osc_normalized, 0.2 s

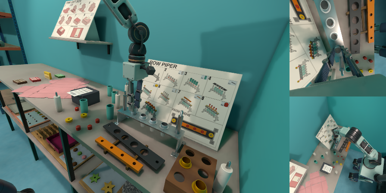R 497 -158 912, 0 0 -100, -100 2 -1, 26. Base. Camera 89 -453 1165, 79 48 -39, 54 -83 8

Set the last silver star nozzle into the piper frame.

[0.002, 0.000, -0.071, 0.000, 0.000, 0.000, 0.69, 0.000, 0.000, 0.000]
